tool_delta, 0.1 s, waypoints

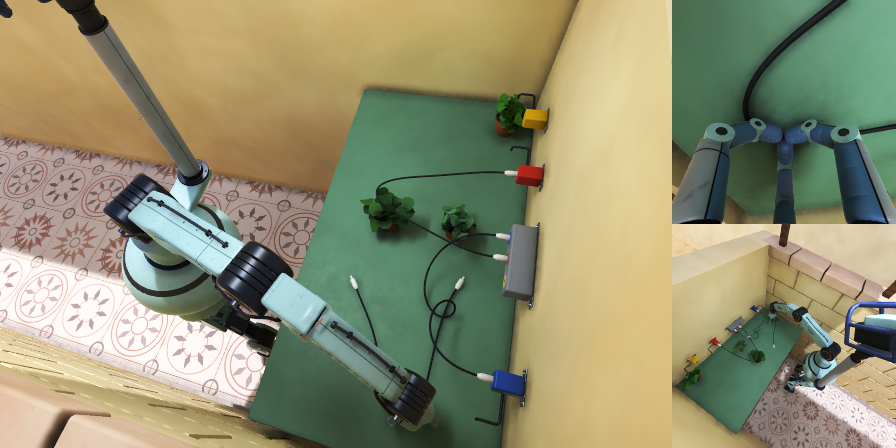R 28 1043 63, 5 100 -3, 89 -3 46, 5, tips 0 -11 133, 8 6 133, -8 6 133. Base. Camera 1043, -13 87 48, 99 15 0

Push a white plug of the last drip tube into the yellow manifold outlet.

R514463501501501501496t500505500i501499499m501499500 B500500500
